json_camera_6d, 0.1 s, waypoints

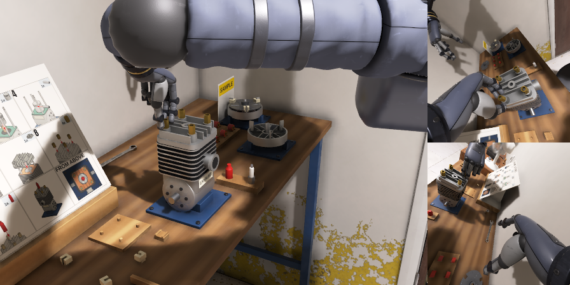R -110 -259 1243, 1 91 42, -69 32 -65, 96, tips 15 -12 123, 24 104 125, 7 106 125, -10 40 66, -21 39 59. L -103 -48 968, 1 91 41, -30 40 -87, 19, tips 15 -30 124, 24 -64 125, 6 -63 126, -10 -40 66, -22 -39 60. Base. Camera 1380, -1 -91 -42
{"right": {"position": [-0.110, -0.259, 1.243], "rotation": [0.725, 0.282, -0.628, -0.688, 0.316, -0.653], "gripper": 0.096, "thumb": [0.015, -0.012, 0.123], "index": [0.024, 0.104, 0.125], "middle": [0.007, 0.106, 0.125], "ring": [-0.010, 0.040, 0.066], "little": [-0.021, 0.039, 0.059]}, "left": {"position": [-0.103, -0.048, 0.968], "rotation": [0.955, 0.114, -0.273, -0.296, 0.397, -0.869], "gripper": 0.019, "thumb": [0.015, -0.030, 0.124], "index": [0.024, -0.064, 0.125], "middle": [0.006, -0.063, 0.126], "ring": [-0.010, -0.040, 0.066], "little": [-0.022, -0.039, 0.060]}, "base": [0.000, 0.000, 0.000]}

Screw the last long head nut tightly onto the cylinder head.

{"right": {"position": [-0.110, -0.259, 1.244], "rotation": [0.724, 0.284, -0.628, -0.689, 0.319, -0.650], "gripper": 0.096, "thumb": [0.015, -0.012, 0.123], "index": [0.024, 0.106, 0.124], "middle": [0.007, 0.106, 0.125], "ring": [-0.010, 0.040, 0.065], "little": [-0.021, 0.039, 0.059]}, "left": {"position": [-0.102, -0.048, 0.968], "rotation": [1.000, -0.012, 0.004, 0.009, 0.418, -0.908], "gripper": 0.019, "thumb": [0.015, -0.029, 0.125], "index": [0.024, -0.064, 0.125], "middle": [0.006, -0.063, 0.126], "ring": [-0.010, -0.041, 0.065], "little": [-0.021, -0.039, 0.060]}, "base": [0.001, 0.000, 0.000]}
